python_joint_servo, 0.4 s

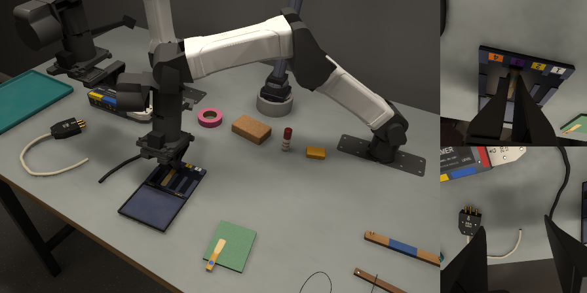R joints -1 4 93 84 90 0, 300 -305 154, -2 1 -100, 2 100 1, 75. L joints 56 53 48 71 103 59, 341 -107 22, 26 2 -97, -7 100 0, 10. Camera 778 236 575, -66 -34 -67, -47 88 0
right.servo_j([-0.024, 0.064, 1.630, 1.463, 1.564, -0.003])
right.gripper.move(0.075)
left.servo_j([0.970, 0.934, 0.840, 1.233, 1.799, 1.028])
left.gripper.move(0.010)

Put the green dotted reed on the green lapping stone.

left.servo_j([0.948, 0.877, 0.858, 1.268, 1.795, 0.999])
left.gripper.move(0.007)
